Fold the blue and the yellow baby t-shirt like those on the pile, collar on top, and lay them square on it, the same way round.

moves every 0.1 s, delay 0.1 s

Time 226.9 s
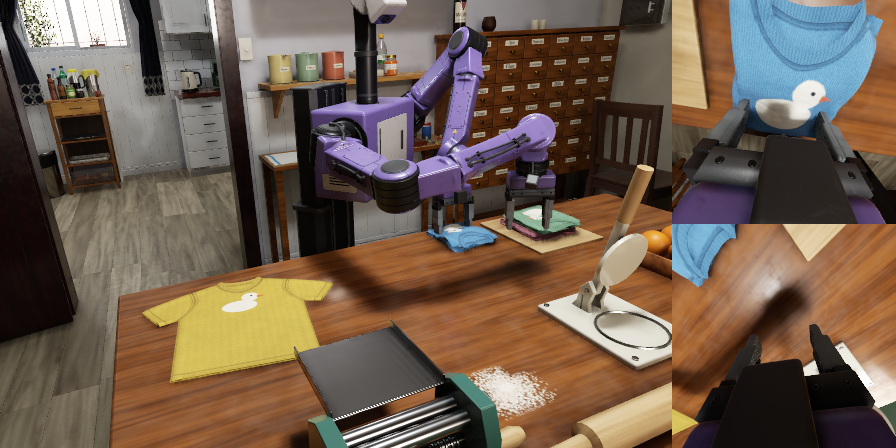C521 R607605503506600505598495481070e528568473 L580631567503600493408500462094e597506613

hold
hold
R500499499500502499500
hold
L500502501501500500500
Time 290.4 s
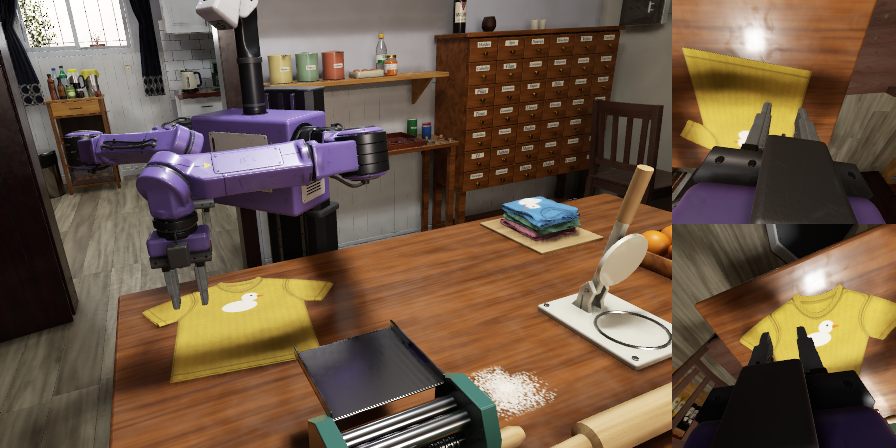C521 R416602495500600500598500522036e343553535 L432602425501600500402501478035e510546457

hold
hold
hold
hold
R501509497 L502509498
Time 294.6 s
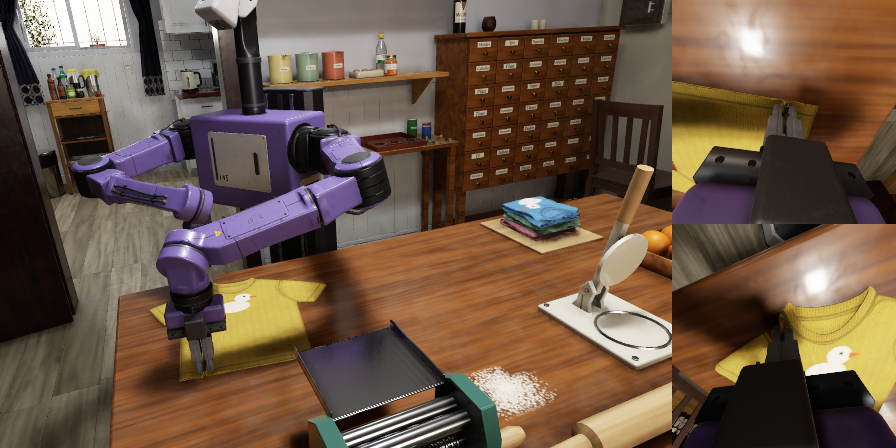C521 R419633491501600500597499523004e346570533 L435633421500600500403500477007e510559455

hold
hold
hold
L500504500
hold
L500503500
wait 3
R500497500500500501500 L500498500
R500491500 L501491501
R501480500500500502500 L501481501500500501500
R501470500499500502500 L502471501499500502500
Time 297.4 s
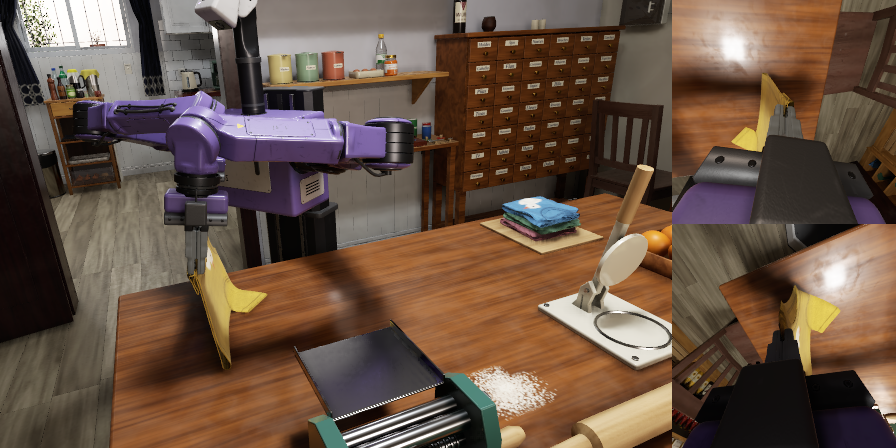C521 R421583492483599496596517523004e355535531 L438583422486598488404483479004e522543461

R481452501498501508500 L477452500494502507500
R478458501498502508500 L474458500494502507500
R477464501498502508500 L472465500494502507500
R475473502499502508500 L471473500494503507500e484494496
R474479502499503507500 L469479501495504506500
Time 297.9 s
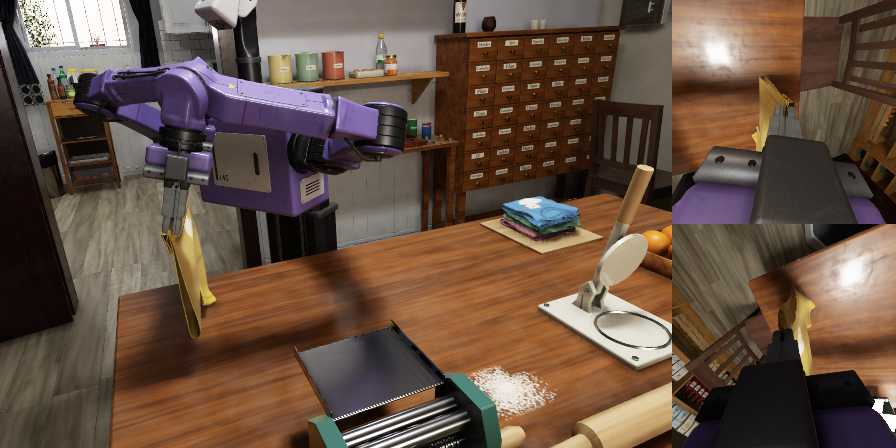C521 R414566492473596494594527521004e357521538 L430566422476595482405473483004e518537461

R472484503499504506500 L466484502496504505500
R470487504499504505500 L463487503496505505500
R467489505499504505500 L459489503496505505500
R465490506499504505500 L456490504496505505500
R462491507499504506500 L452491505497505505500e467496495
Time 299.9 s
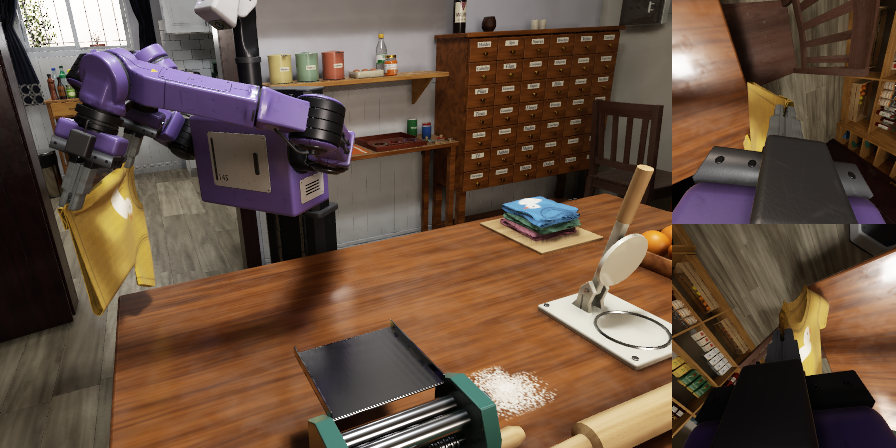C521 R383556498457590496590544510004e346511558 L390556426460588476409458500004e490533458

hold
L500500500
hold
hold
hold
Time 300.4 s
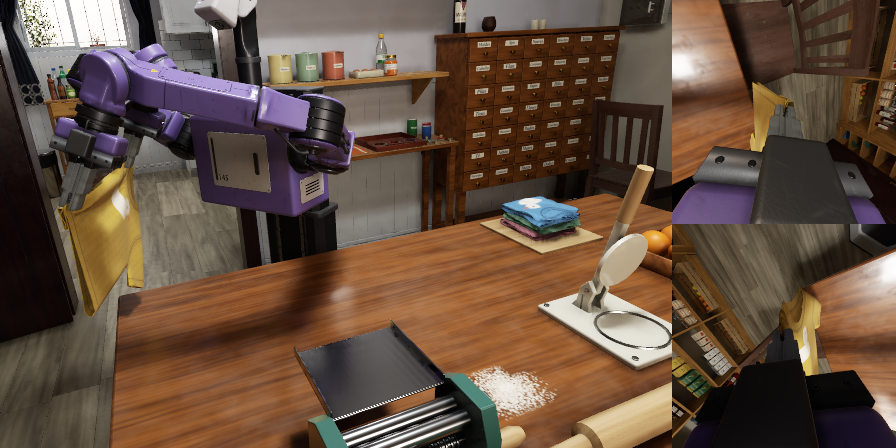C521 R383556498457590496590544510004e346511558 L390556426460588476409458500004e490533458

hold
hold
hold
hold
hold
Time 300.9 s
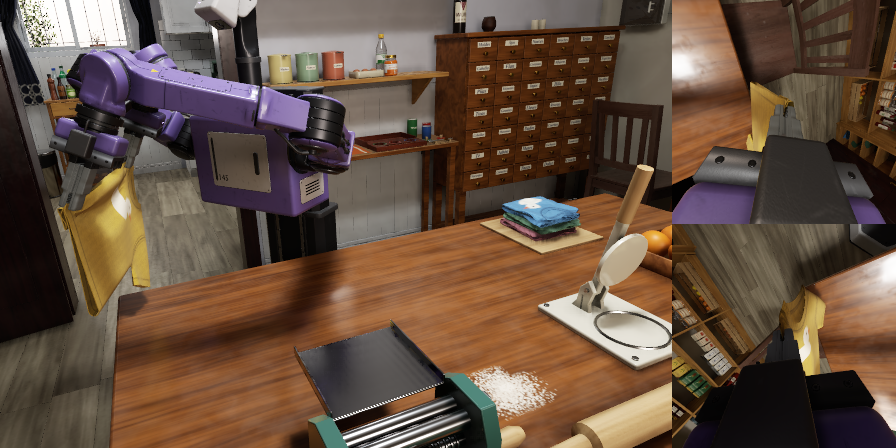C521 R383556498457590496590544510004e346511557 L390556426460588476409458500004e490533458

hold
hold
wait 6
R495500501 L494500501500501501500
R489500502500501500500 L486500502
R480500504500502501500 L474500503499502502500
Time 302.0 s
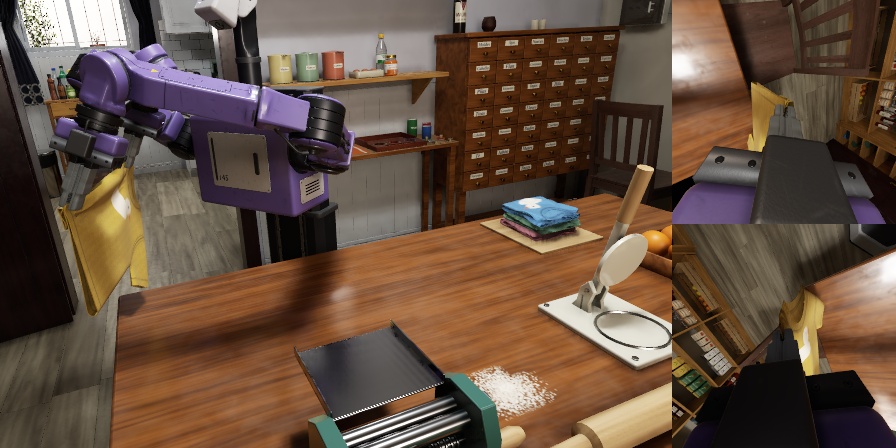C521 R383556498457590496590544510004e346511558 L390556426460588476409458500004e490533458

R472500505499503501500 L464500504499503502500e470502503
R464501506499504502500 L455500506498504502500e462503505
R460501507499505503500 L449500507498505503500e456504507
R457501508500505503500 L446500507498505503500e452503511
R456500508500505503500 L445500507498506503500e450504514
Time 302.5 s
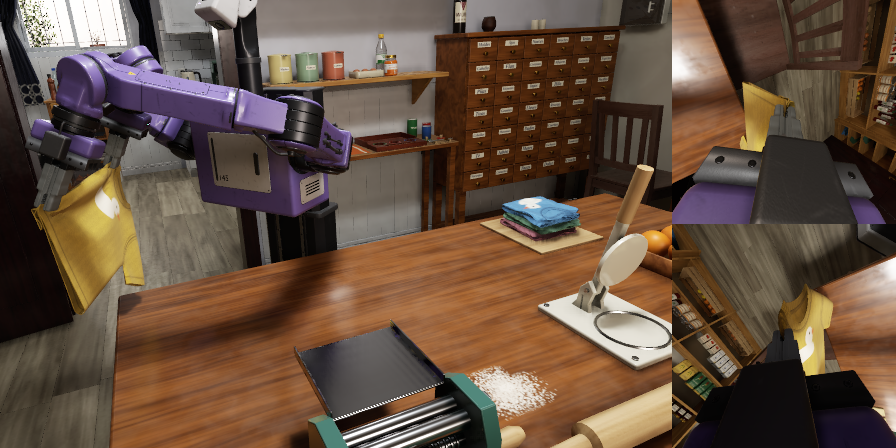C521 R373556500455589497589545506004e341512563 L377556428457587477410457504004e479533460

R456500508500504503500 L444501507498506503500e449503519
R456500508500504503500 L444500507497505504500e447505521
R459501508500504503500 L447500507497505504500
R462500507500504502500 L451500506498504503500
R469500506500504502500 L460500505498504503500
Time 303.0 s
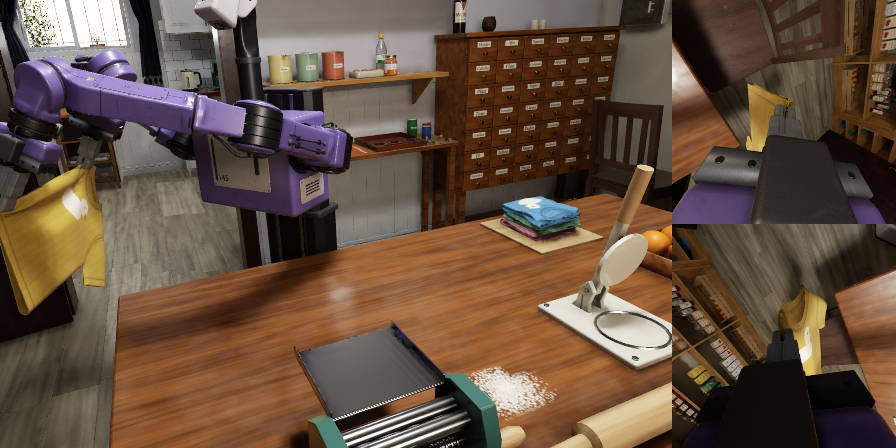C521 R358557502452588499588548501004e336514572 L359557431453585478412454510004e460534467

R476500504 L469500504
R485500503 L480500503
L490499501499501501500
hold
hold
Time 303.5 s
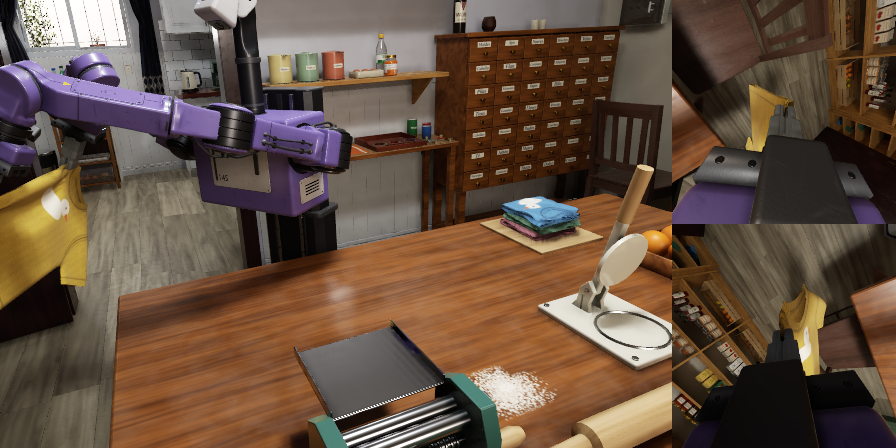C521 R347557505451587501587549498004e333515577 L345557433449584479414452515004e446536477

hold
hold
hold
hold
B500500498
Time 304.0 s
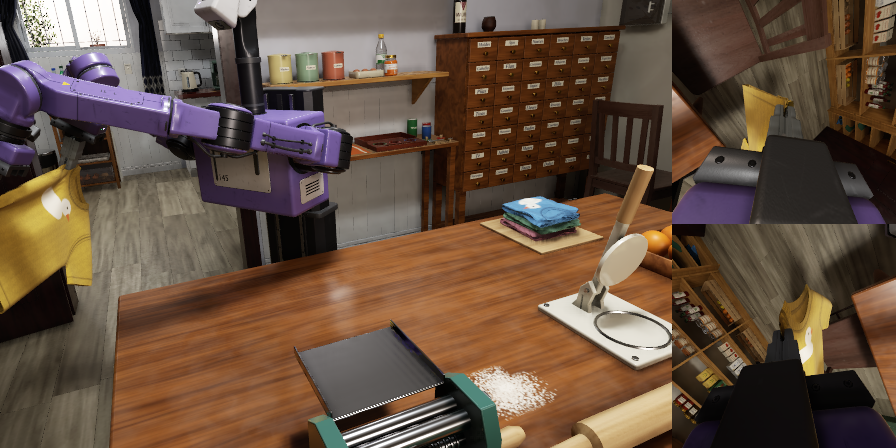C521 R347557505451587501587549498004e333515577 L345557433449583479414451515004e446536477

B500500489
B500500475
R499500502 L499500501 B500500458
L497500503 B500500445
R498500503499501500500 B500500434
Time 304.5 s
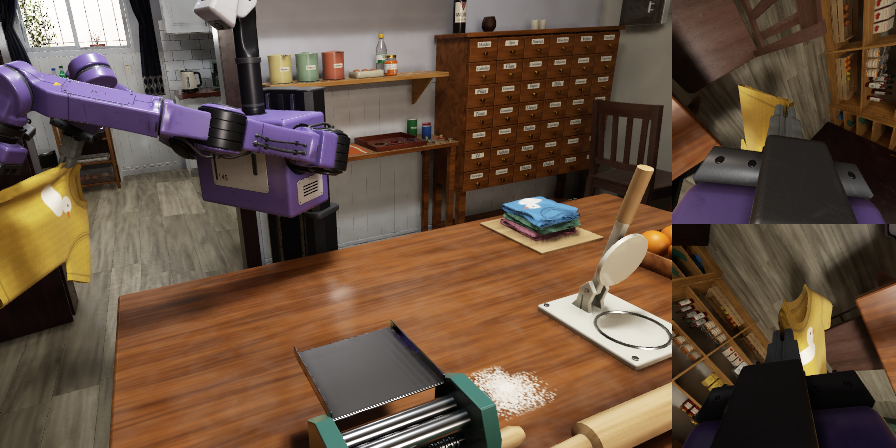C521 R344557509451587503587550494004e334515584 L339557437448583481415451519004e440536478

B500500427
B500500423
R500499501 B500500422
B500500425
B500500430
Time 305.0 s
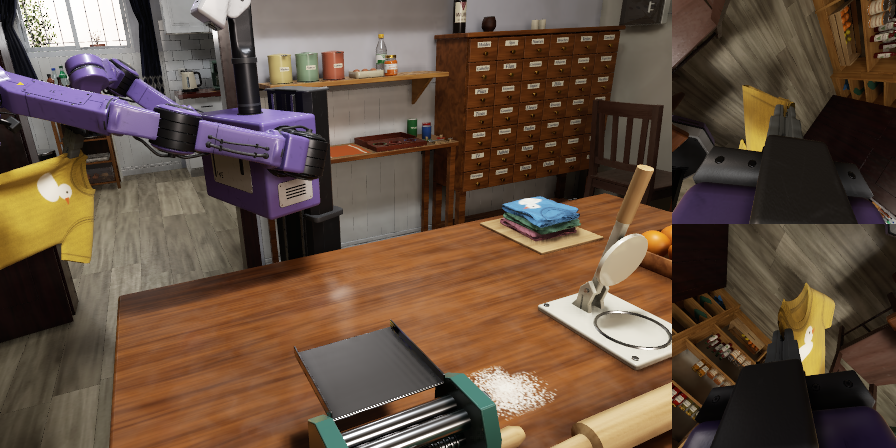C521 R331557540453587516582549470004e340515614 L306557473445584496423451541004e416536484

B500500439
R501500499 B500500451
B500500466
R501500498501500500500 L501500498 B500500481
L501500497 B498500494
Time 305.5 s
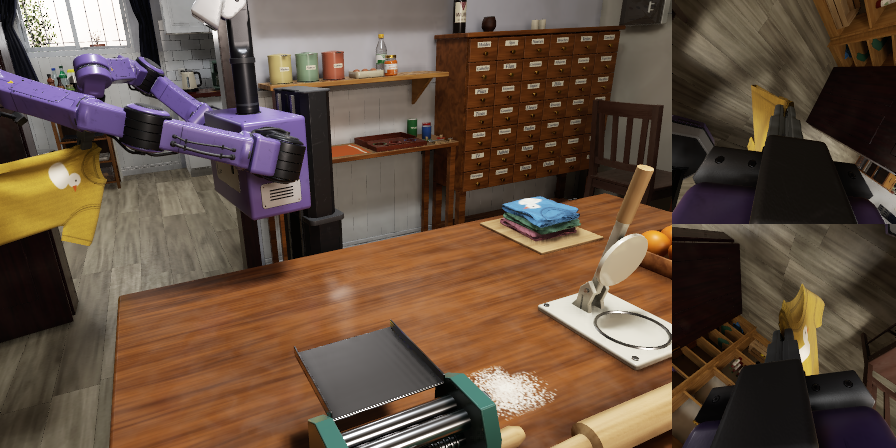C521 R327557565457587525574549455004e351515635 L289557504445584506432452556004e399536493

R501500497 B491500500
R501499498 B481500501
L503498501 B470500501
B460500500
B451500500
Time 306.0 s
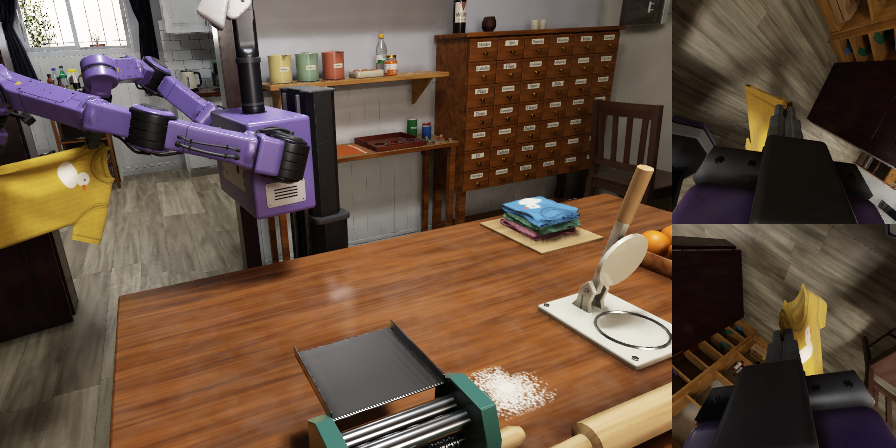C521 R332557569458587526574550454004e357515638 L294557508446584507433451556004e404536496

R502499501 B444500500
B438500500
B432500500
B428500500
B427500500
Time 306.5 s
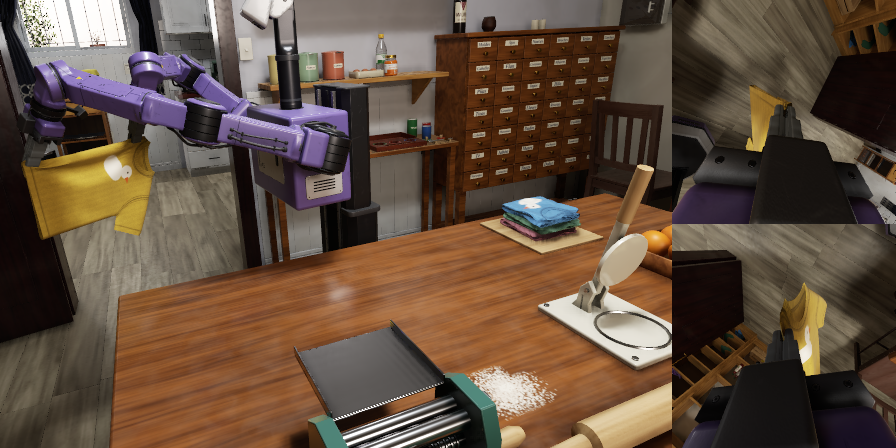C521 R357557583458587526574550454004e382515652 L320557522445584507433451556004e430536509

B427500500
B427500500
B430500500
B434500500
B440500500
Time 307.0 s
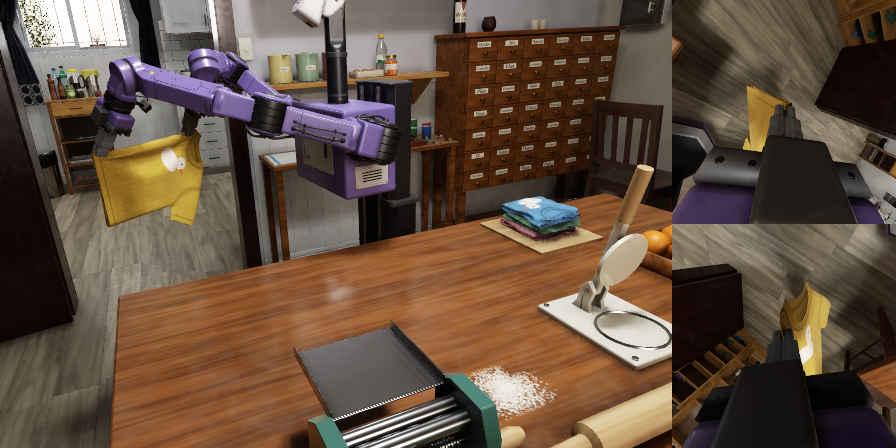C521 R390557601458587526574550454004e415515670 L352557539445583507433451556004e462536527

B447500500
B456500500
B465500500
B474500500
B485500500
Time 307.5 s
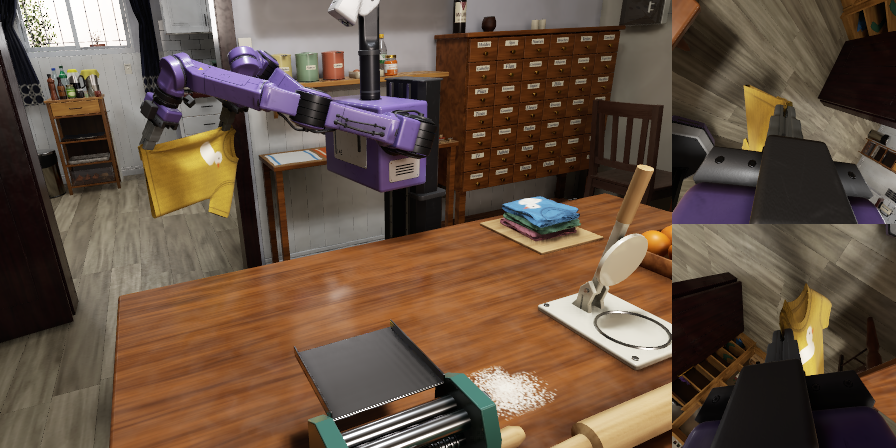C521 R413556613457587526574550454004e437515682 L375556552445583507433451556004e484536539

B494500501
B500500507
B501500518
B500500530
R502499499 L502499498 B500500541
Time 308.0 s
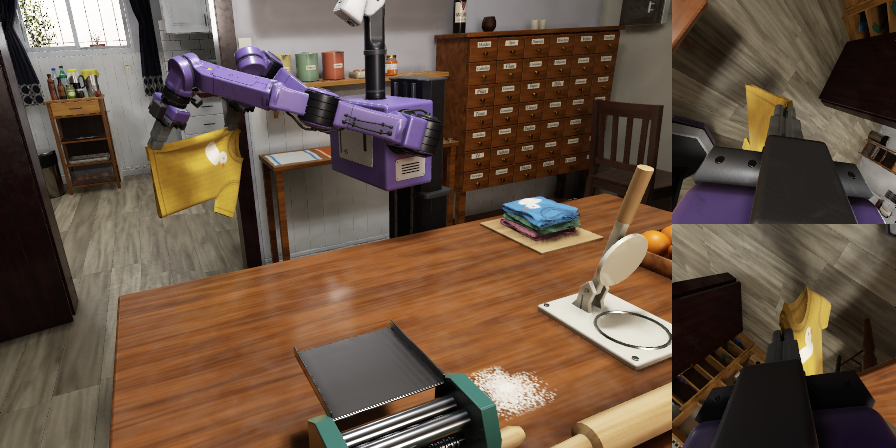C521 R415557612457587525575549456004e439515682 L379557550445584506432452555004e489536540

B500500550
R501499498 L501499497 B500500559
R500500498500499500500 B500500567
L501500498 B500500574
B500500579
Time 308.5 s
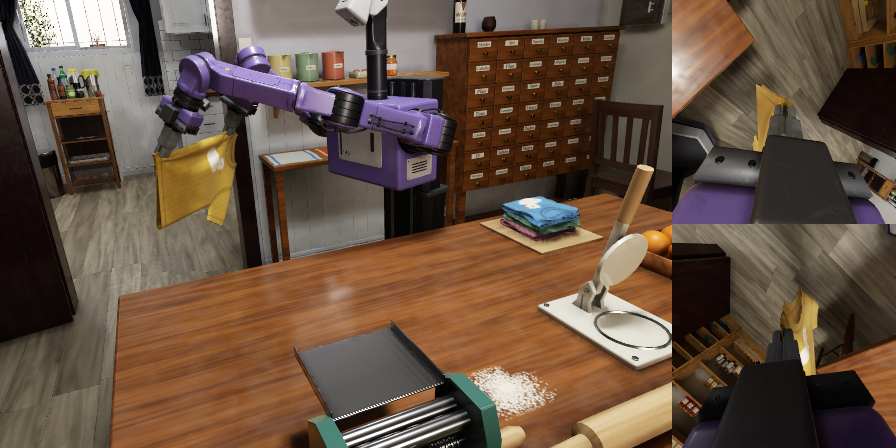C521 R419557590453587517582550470004e430515662 L395557522445583496423451542004e505536532

B500500582
R501500500 B500500585
B500500586
B500500586
L501499500500499500500 B500500584
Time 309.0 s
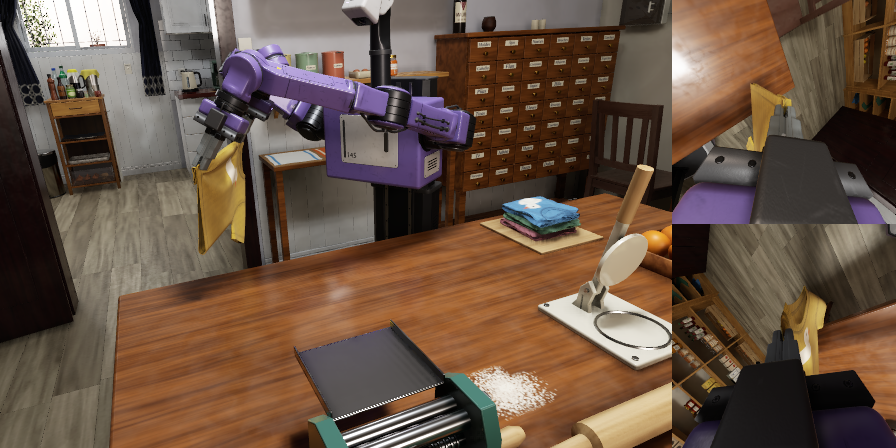C521 R434557556451587502587550495004e423515629 L430557484448583480414451518004e533536525

B500500581
B500500575
B500500569
B500500561
B500500553
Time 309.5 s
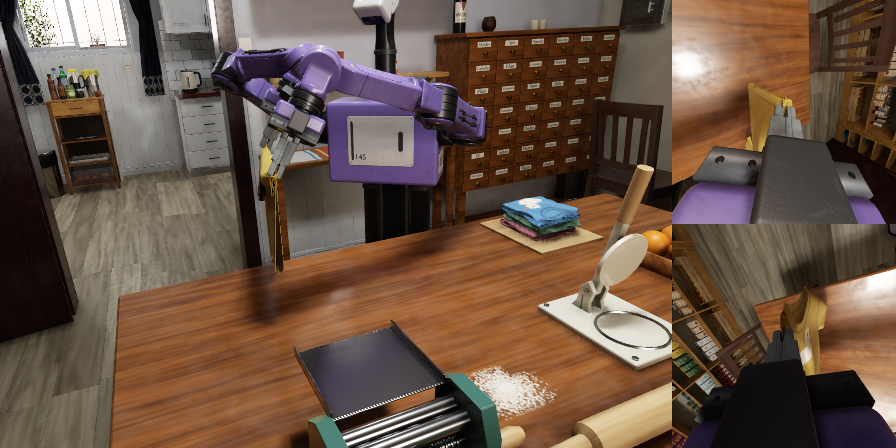C521 R454557532451587490585550517004e425515597 L468557461455583468413451496004e559536527

L499500501 B500500544
R499499501 B500500534
L498500501 B500500523
R498500501 B500500511
R498500501 L497499501
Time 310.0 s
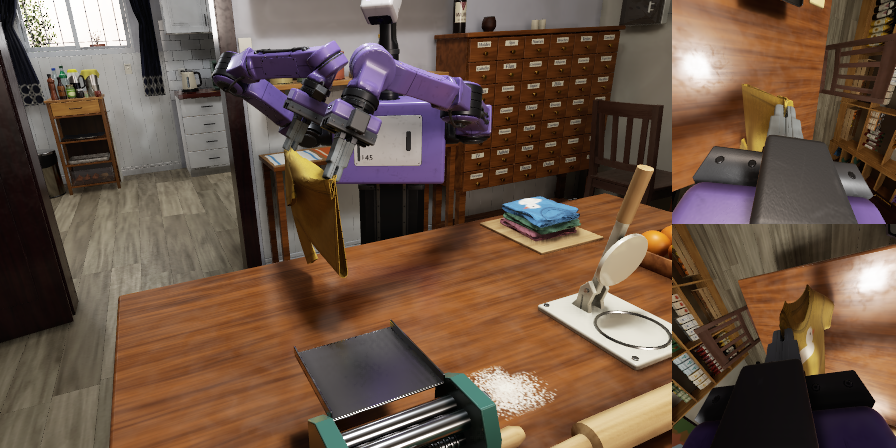C521 R470557519454587482581550531004e430515580 L495557451461583461415451481004e573536531

hold
R499500501
L500500500
L501500500500501500500
hold
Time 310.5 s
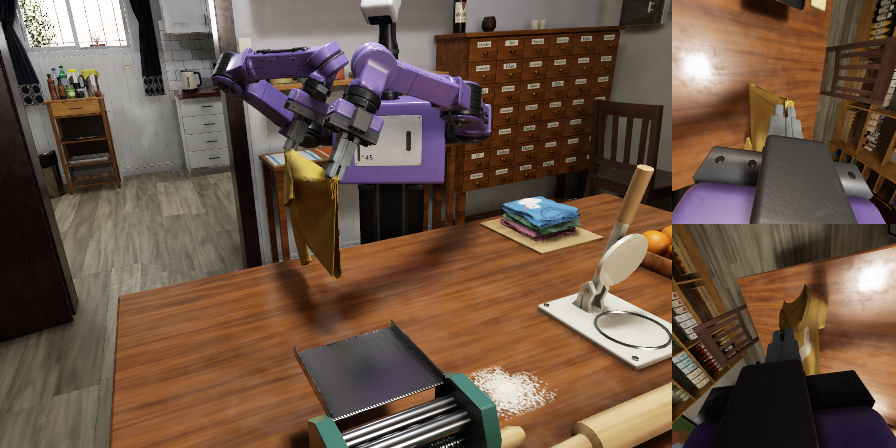C521 R470557518454587482581550532004e430515580 L496557451462583461415452480004e572536531

L500500500
hold
hold
hold
hold
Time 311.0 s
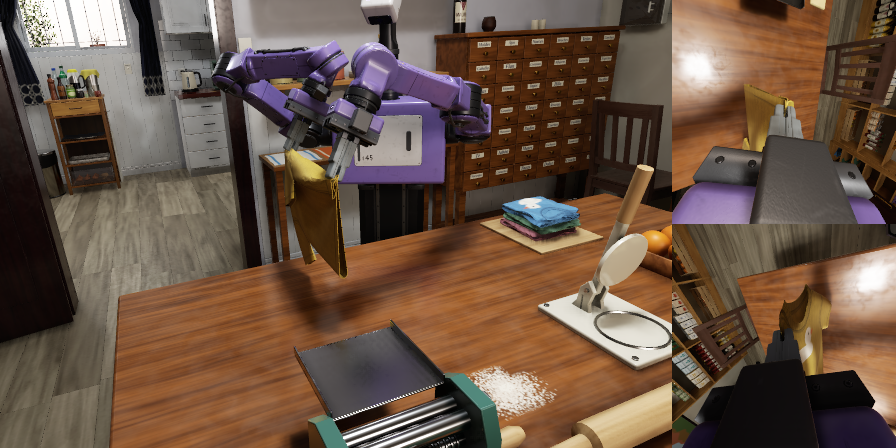C521 R470557518454587482581550532004e430515580 L496557451461584461415452481004e572536531

hold
hold
hold
hold
hold
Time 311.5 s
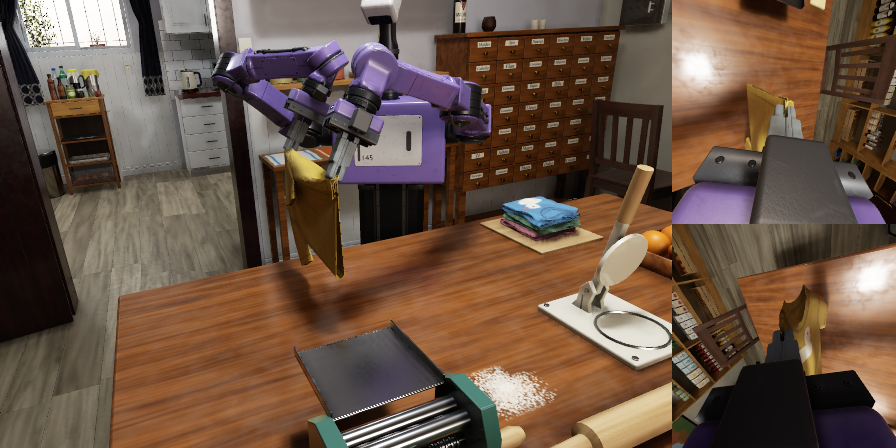C521 R470557518454587482581550532004e430515580 L496557451461584461415452481004e572536531

hold
hold
hold
hold
hold
hold
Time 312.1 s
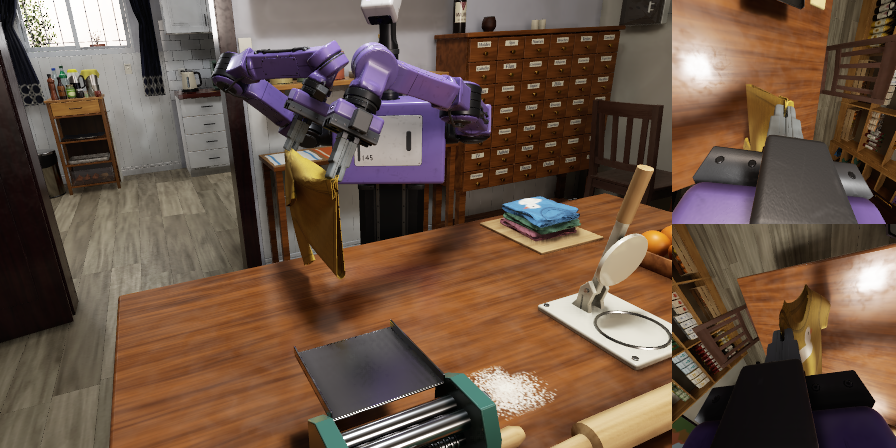C521 R470557518454587482581550532004e430515580 L496557451461584461415452481004e572536531

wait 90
Re498505496
Re496510493
R500503500 L500502500
R500507500 L500507500
R501514501 L501514500
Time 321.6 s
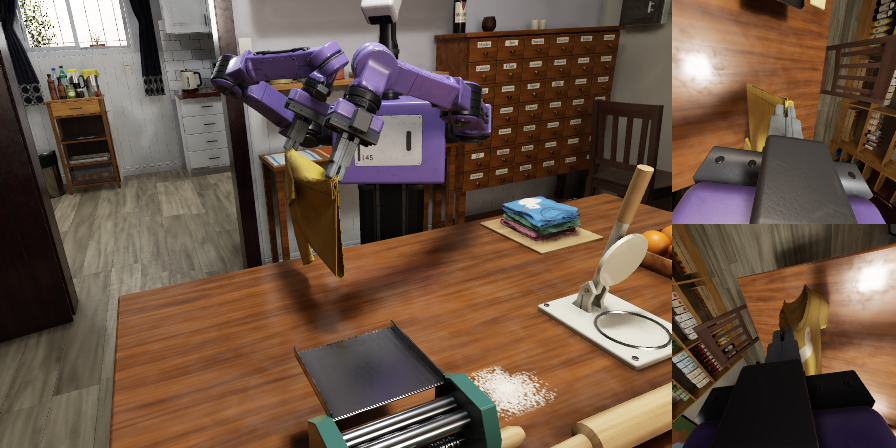C521 R470557518454587482581550532004e429517579 L496557451461583461415452481004e572536531

R502520501 L503521501
R505524502500500501500 L506525502
R509525504 L510526504500500501500
R517523507500500502500 L516524506500501503500
R525521511499500502500 L524521510500501504500e552510488
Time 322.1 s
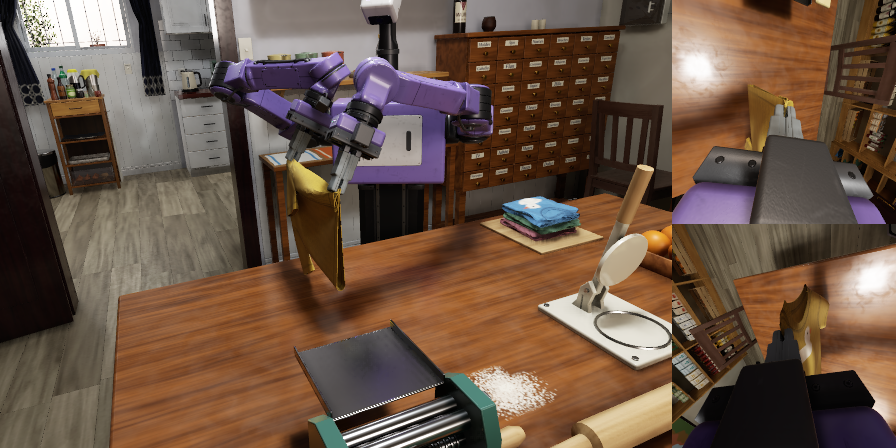C521 R471564519453587482581550531004e428520576 L497564452461583461415451481004e579538528

R531519513499500503500 L530519513501501505500e557510491
R532519513499500503500 L533519514501501505500
R531520512499500503500 L532519513501501505500
R529521511499500503500 L530522512501501504500
R527523511499500503500 L528523511502501504500
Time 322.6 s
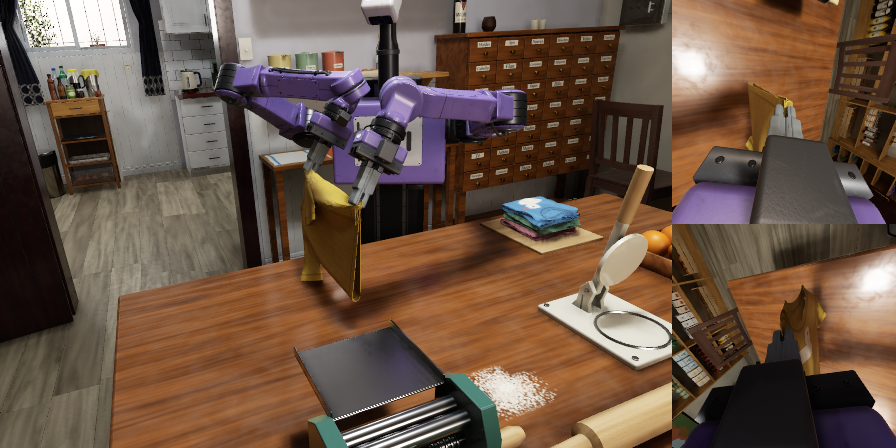C521 R480571522450585481579553531004e433521569 L506571455457581461417447482004e599541524

R526525510499500503500 L527525510502501504500
R526526510499500503500 L526525510502501504500e536517503
R526526510499500503500 L526526510502501504500
R526526510499500503500 L525527510502501504500
R525527509499500503500 L525527509501500504500
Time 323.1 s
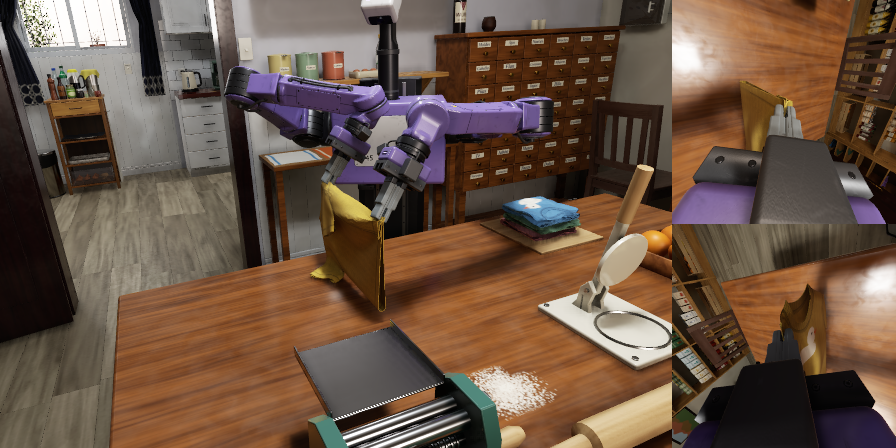C521 R492581526447582480576557530004e442523561 L518581459451579464420443482004e614546525

R525527509498500503500 L525526509501500505500
R525527509498500503500 L525526509501500505500
R525526510498500503500 L526526509502501505500
R525526510499500503500 L526526509502501504500e529518512
R525526510499500503500 L526527509502501504500e527519512
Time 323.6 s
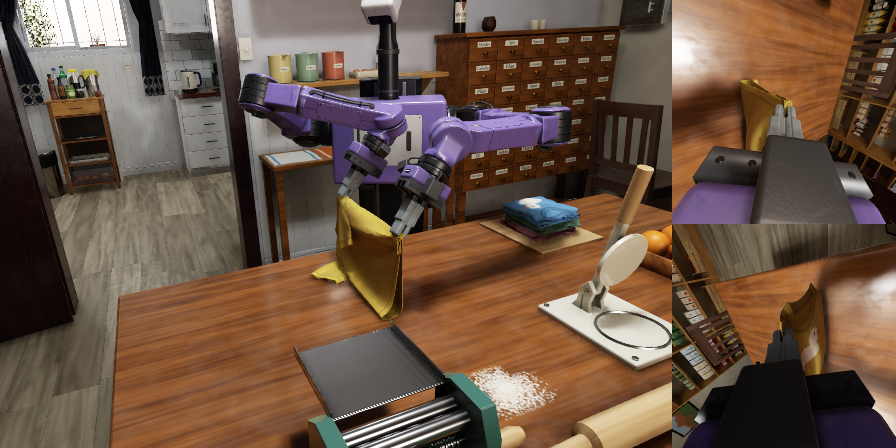C521 R501591529443579478574561528004e452528553 L527591462447577465423438482004e626552528

R525526510499500503500 L525526510502501504500
R525526509499500503500 L525526510502500505500
R525526509498500503500 L525526510501500505500
R525526509499500503500 L525526509501500505500
R525526510498500503500 L525526509501500505500
